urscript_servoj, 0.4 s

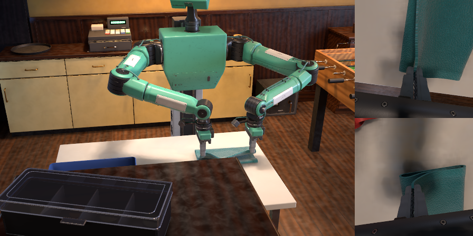R joints 89 22 -104 92 -90 76 -19, 587 -52 62, -2 0 -100, -100 1 2, 3. L joints 84 37 -96 97 84 -80 -31, 596 169 62, -1 0 -100, -100 2 1, 3. Torso joints 636. Base. Camera 2127 -396 954, -90 14 -42, 16 99 -1
servoj([1.5586, 0.3879, -1.8192, 1.6124, -1.5760, 1.3215, -0.3331]) # right
rq_move(249) # right
servoj([1.4582, 0.6541, -1.6817, 1.7002, 1.4623, -1.4041, -0.5360]) # left
rq_move(248) # left
set_torso([0.636])
set_base([0.000, 0.000, 0.0000])

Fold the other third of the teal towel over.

servoj([1.5037, 0.3565, -1.8400, 1.5143, -1.6104, 1.2741, -0.3860]) # right
rq_move(225) # right
servoj([1.4174, 0.6128, -1.7126, 1.6032, 1.4296, -1.3415, -0.5798]) # left
rq_move(225) # left
set_base([0.000, 0.000, 0.0005])
